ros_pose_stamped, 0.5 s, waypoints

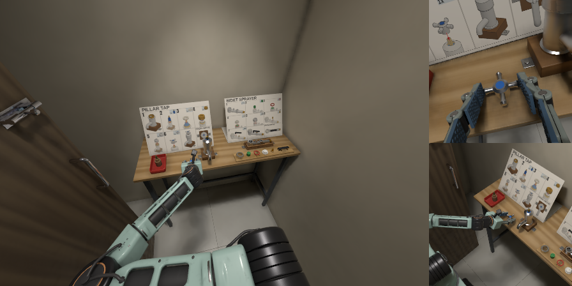R 571 140 31, 81 2 -58, 2 -100 -1, 58. Base. Camera 2 118 673, 73 -15 -67, -20 -98 0
pose: {position: {x: 0.5711, y: 0.1402, z: 0.0309}, orientation: {x: -0.890, y: -0.006, z: -0.456, w: 0.006}}
gripper: {position: 0.0584}
base: {forward: 0.0000, left: 0.0000, turn_left: 0.000}

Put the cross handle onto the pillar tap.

pose: {position: {x: 0.5711, y: 0.1407, z: 0.0419}, orientation: {x: -0.889, y: -0.004, z: -0.458, w: 0.004}}
gripper: {position: 0.0486}
base: {forward: 0.0004, left: 0.0003, turn_left: 0.000}
